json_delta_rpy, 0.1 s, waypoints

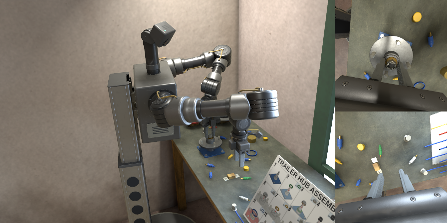R 381 -240 141, 0 0 -100, 10 -99 0, 39. L 325 91 101, 0 0 -100, 96 27 0, 31. Base. Camera -2 -1384 971, 7 90 -43, 99 -11 -9

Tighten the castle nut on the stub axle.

{"right": {"position": {"x": 0.1, "y": -0.1, "z": 0.1}, "rotation": {"roll": -0.4, "pitch": 0.0, "yaw": -0.3}, "grip": 0.36}, "left": {"position": {"x": 0.3, "y": -0.8, "z": -0.2}, "rotation": {"roll": 0.0, "pitch": 0.0, "yaw": -0.9}, "grip": 0.13}, "base": {"forward": 0.1, "left": 0.0, "turn_left": 0.0}}
